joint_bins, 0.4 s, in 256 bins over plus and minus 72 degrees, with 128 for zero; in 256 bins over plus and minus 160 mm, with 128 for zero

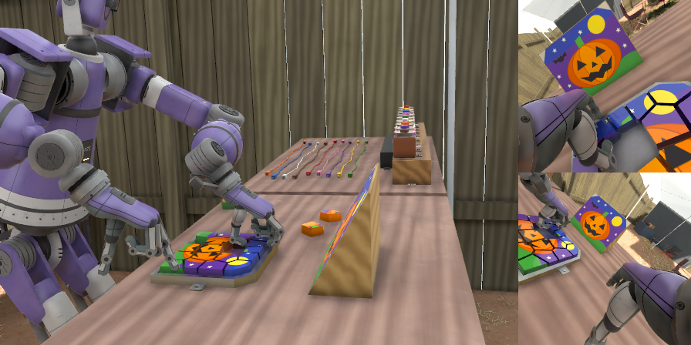R joints 81 100 -84 117 83 -29 1, 383 -402 938, 0 0 -100, 95 31 0, 70, tips 15 -13 123, 15 102 125, 7 44 74, -10 40 66. L joints 84 9 -91 91 25 -84 90, 488 -83 859, 0 0 -100, -100 -4 0, 27, tips 16 -18 106, 16 -76 107, 6 -43 74, -10 -40 66. Torso joints 469. Base. Camera 801 -1162 1252, -26 94 -20, 97 26 -6

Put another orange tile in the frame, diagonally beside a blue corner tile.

128 128 128 128 128 128 128 187 128 128 128 128 128 128 128 128 128 128 128 128 133 134 132 135 134 120 130 72 128 128 128 128 128 128 128 128 128 128 128 128 128 128 128 128
